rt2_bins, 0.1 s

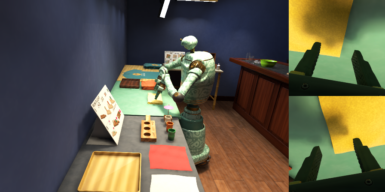R 398 -126 72, 38 1 -93, -4 100 0, 55. L 401 125 72, 37 -4 -93, 12 99 0, 54. Base. Camera 534 1859 691, -1 -94 -33, -100 0 4

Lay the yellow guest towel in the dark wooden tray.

0 128 128 128 128 129 124 128 128 128 128 129 128 132 122 128 128 128
